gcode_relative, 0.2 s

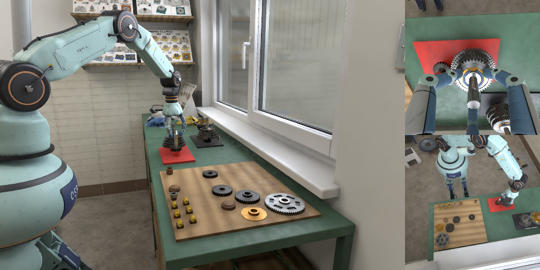R 427 436 98, 0 0 -100, 54 84 0, 44, tips 0 -29 146, 26 16 146, -27 16 146. Base. Camera 257 -753 403, 25 93 -26, 97 -26 -2

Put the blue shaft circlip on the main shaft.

G91 G1 X1.4 Y1.3 Z4.4 A0.0 B0.0 C0.0 S47.2
M100 (middle) -1.1 0.8 -0.1
